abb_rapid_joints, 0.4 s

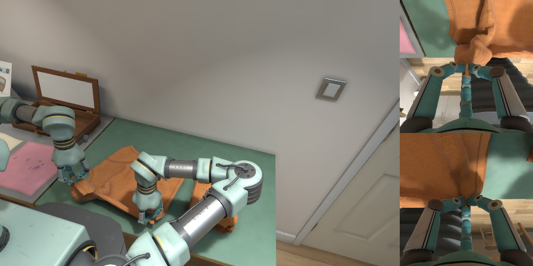R joints 99 39 -101 136 -114 97 6, 321 -148 68, -9 0 -100, -50 -87 5, 2, tips 0 -9 144, 8 4 143, -8 4 144. L joints 97 36 -81 130 -112 118 -4, 337 129 148, -10 0 -100, 49 -87 -5, 3, tips 0 10 144, 8 -5 144, -8 -4 144. Torso joints 262. Base. Camera -70 -363 819, 76 13 -63, 25 -96 10
T_ROB_R: MoveAbsJ [98.8,39.1,-101.2,136.4,-113.7,96.7,6.4], vmax, fine, tool0;
T_ROB_R: g_MoveTo 2.4;
T_ROB_R: Set_thumb [0.0,-9.4,143.7];
T_ROB_R: Set_index [7.6,4.2,143.4];
T_ROB_R: Set_middle [-8.4,4.4,144.1];
T_ROB_L: MoveAbsJ [96.6,35.6,-81.0,130.0,-112.2,118.3,-4.3], vmax, fine, tool0;
T_ROB_L: g_MoveTo 3.3;
T_ROB_L: Set_thumb [0.0,9.9,144.0];
T_ROB_L: Set_index [8.5,-4.6,143.5];
T_ROB_L: Set_middle [-8.3,-4.4,143.8];
Set_torso [262.1];
Set_base [0.0,0.0,0.0];

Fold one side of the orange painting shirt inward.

T_ROB_R: MoveAbsJ [97.2,39.1,-101.9,129.8,-108.2,96.9,-1.2], vmax, fine, tool0;
T_ROB_R: g_MoveTo 0.0;
T_ROB_R: Set_thumb [0.0,0.0,138.7];
T_ROB_R: Set_index [-4.7,-2.8,135.4];
T_ROB_R: Set_middle [5.6,-3.6,134.9];
T_ROB_L: MoveAbsJ [94.7,34.5,-85.0,119.7,-110.9,118.0,-13.4], vmax, fine, tool0;
T_ROB_L: g_MoveTo 0.0;
T_ROB_L: Set_thumb [0.0,0.1,138.8];
T_ROB_L: Set_index [-4.7,2.9,135.2];
T_ROB_L: Set_middle [5.2,3.0,134.8];
Set_base [0.1,-0.1,0.0];
